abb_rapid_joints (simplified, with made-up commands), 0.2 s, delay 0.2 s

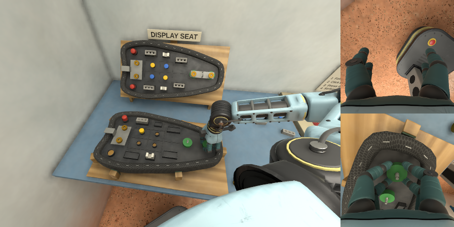R joints 60 91 -93 133 -113 67 64, 297 -328 880, 0 0 -100, -96 29 0, 17, tips 20 -17 130, 19 17 130, -19 16 129, -19 -17 130. L joints -21 28 -41 51 -163 18 -30, 63 318 485, 0 0 -100, 48 -88 0, 112, tips 19 66 131, 19 -66 131, -19 -66 131, -19 66 131. Torso joints 756. Base. Head -29 50. Camera 118 -38 1452, 56 -31 -77, -48 -88 0
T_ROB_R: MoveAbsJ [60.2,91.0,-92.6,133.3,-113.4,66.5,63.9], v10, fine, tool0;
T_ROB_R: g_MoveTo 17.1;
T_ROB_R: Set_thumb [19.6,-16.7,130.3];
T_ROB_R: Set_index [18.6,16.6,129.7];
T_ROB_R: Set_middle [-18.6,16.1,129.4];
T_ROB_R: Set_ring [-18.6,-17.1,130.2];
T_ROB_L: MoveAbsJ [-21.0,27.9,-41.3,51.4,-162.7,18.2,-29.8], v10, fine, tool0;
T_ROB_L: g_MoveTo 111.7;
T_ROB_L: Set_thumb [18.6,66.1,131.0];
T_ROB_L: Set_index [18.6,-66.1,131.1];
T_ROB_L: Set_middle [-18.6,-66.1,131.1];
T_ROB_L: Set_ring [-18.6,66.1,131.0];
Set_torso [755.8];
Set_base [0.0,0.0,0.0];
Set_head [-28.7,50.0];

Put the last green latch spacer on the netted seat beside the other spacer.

T_ROB_R: g_MoveTo 24.6;
T_ROB_R: Set_thumb [19.9,-20.9,130.4];
T_ROB_R: Set_index [18.6,21.4,130.1];
T_ROB_R: Set_middle [-18.6,21.2,129.8];
T_ROB_R: Set_ring [-18.6,-21.6,130.5];
Set_base [0.0,0.1,0.0];
